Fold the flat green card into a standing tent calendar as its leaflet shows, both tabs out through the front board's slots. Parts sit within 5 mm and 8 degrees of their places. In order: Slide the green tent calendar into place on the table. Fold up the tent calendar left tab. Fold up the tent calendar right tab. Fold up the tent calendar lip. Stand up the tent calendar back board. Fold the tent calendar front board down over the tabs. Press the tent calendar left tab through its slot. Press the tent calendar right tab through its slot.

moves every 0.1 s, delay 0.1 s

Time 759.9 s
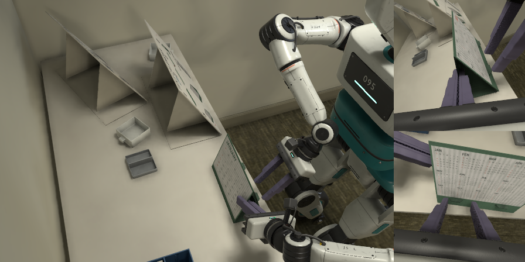C548 R544743415448584485472500596064e552649484 L528736401462548579592530526001e626689334

R494500522505500482536
R495499521505500483523
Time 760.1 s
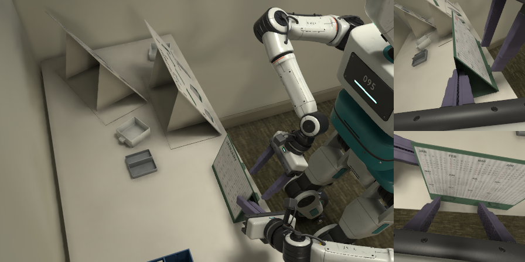C548 R543743420459591488472500596100e548649492 L528736401462548579592529526001e626689334

R496499517505500485500
R497500511504500487500
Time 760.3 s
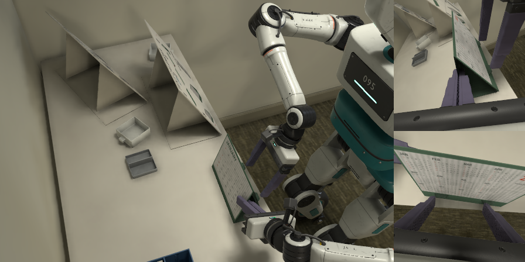C548 R542743424470595491472500596109e546650497 L528736401462548579592530526001e626689334

R495503506503500491500
R494506501502500495500
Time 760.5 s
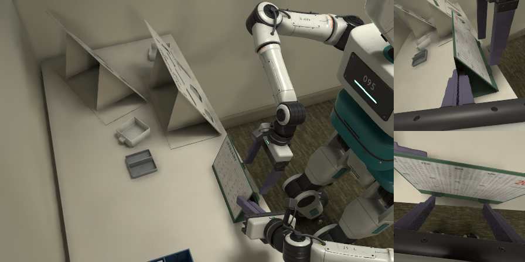C548 R541743426477597493472500596109e545651499 L528736401462548579592529526001e626689334

R496509499501500497500
R497509499
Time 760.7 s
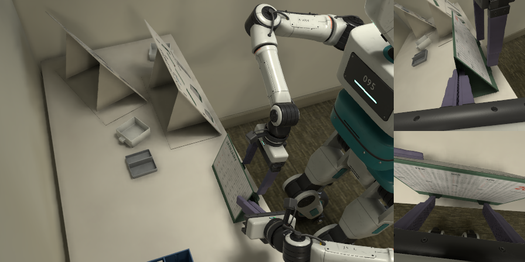C548 R540745425480598494472500596109e545653499 L528736401462548579592529526001e626689334

R499509500
R501507500
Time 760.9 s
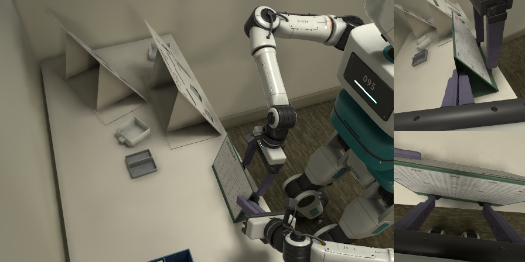C548 R540747425480598494472500596109e544654499 L528736401462548579592530526001e626689334

R502508500
R502509500
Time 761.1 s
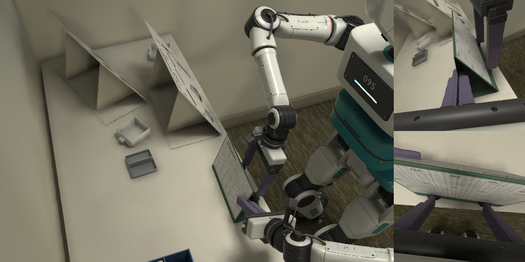C548 R540747425479598494472500596109e544654499 L528736401462548579592530526001e626689334

R502509500
hold
